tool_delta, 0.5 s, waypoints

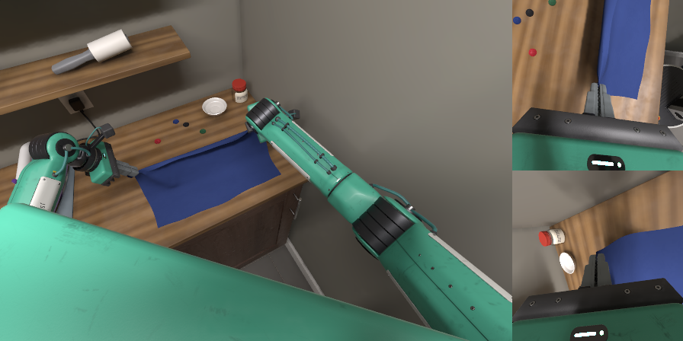R 11 649 605, -4 80 60, 35 57 -74, 2. L -354 645 426, 41 86 29, 45 8 -89, 2. Camera 1637, 0 83 55, 100 0 0

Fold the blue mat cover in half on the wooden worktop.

R495502522503497501501 L490490517502500501501
